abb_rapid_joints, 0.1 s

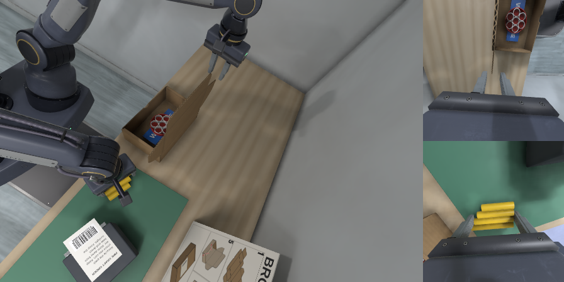R joints -44 45 -23 87 -3 59 47, 469 -1 814, 0 -1 -100, -32 -95 1, 89. L joints 3 34 -15 41 -9 101 -110, 540 396 1012, 0 -4 -100, -100 4 0, 29. Torso joints 366. Base. Camera 651 -56 1461, -2 47 -88, 84 48 24
T_ROB_R: MoveAbsJ [-44.2,45.2,-22.6,87.3,-2.7,59.2,46.8], vmax, fine, tool0;
T_ROB_R: g_MoveTo 88.6;
T_ROB_L: MoveAbsJ [3.4,33.6,-14.6,40.9,-9.5,101.4,-109.7], vmax, fine, tool0;
T_ROB_L: g_MoveTo 29.1;
Set_torso [366.3];
Set_base [0.0,0.0,0.0];

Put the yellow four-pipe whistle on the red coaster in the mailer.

T_ROB_R: MoveAbsJ [-45.1,43.7,-22.7,85.7,-3.0,62.5,47.2], vmax, fine, tool0;
T_ROB_R: g_MoveTo 78.6;
T_ROB_L: MoveAbsJ [3.4,33.5,-14.6,41.0,-9.5,101.3,-109.7], vmax, fine, tool0;
Set_base [0.1,0.0,0.0];
